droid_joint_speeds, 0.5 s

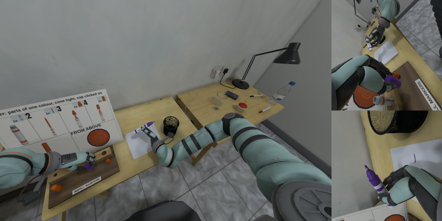R joints 69 44 -99 111 -9 -81 -70, 526 -50 115, 76 58 30, 48 -18 -86, 14, tips 11 26 104, 19 52 105, 3 53 105. L joints 85 85 -100 128 85 -25 1, 410 196 115, 1 0 -100, -38 92 0, 11, tips 13 -27 105, 18 -52 106, 3 -50 105. Torso joints 163. Base. Camera 198 -27 614, 62 -26 -74, -31 -95 7

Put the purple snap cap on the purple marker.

[0.38, -0.18, -0.47, -0.05, 0.28, -0.31, -1.10, 1.00, 0.000, 0.000, 0.000, 0.000, 0.000, 0.000, 0.000, 0.000, 0.000, 0.44, -0.37, 0.07, -0.12, 0.24, -0.29, 0.39, 1.00, -0.002, 0.001, 0.000, 0.001, -0.002, 0.000, 0.000, 0.000, 0.000, 0.000, 0.000, 0.000, 0.000]
